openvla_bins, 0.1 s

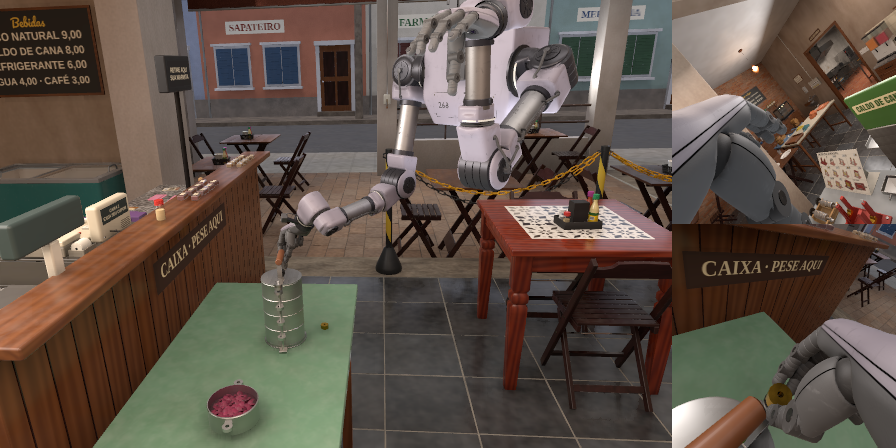R -164 105 1536, -22 95 20, -41 -28 87, 18, tips 15 31 124, 22 64 125, 5 63 125, -12 42 56, -28 39 51. L 165 -255 797, -38 92 -12, 64 35 69, 96, tips 15 12 123, 26 -105 124, 5 -106 125, -16 -106 122, -40 -102 103. Base. Camera 1601, -3 -95 -31

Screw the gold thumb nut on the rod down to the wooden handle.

128 128 128 128 125 127 8 128 126 130 128 130 129 128 130 129 128 128 128 128 128 128 128 128 128 128 128 128 255 128 128 128 128 128 128 128 128 128 128 128 128 128 128 128 128 128 128
